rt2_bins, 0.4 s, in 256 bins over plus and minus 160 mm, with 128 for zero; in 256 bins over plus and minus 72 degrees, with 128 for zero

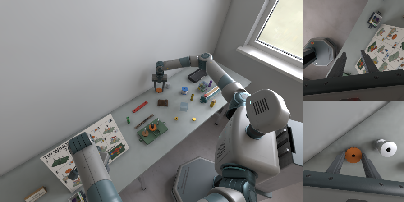R 645 -497 18, 0 1 -100, -95 -31 0, 57. L 640 337 311, -1 0 -100, 99 16 -1, 50. Base. Camera 337 460 1077, 24 -59 -77, -93 -36 -1

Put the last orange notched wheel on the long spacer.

0 127 132 195 128 128 128 154 128 128 128 128 128 128 155 128 128 128
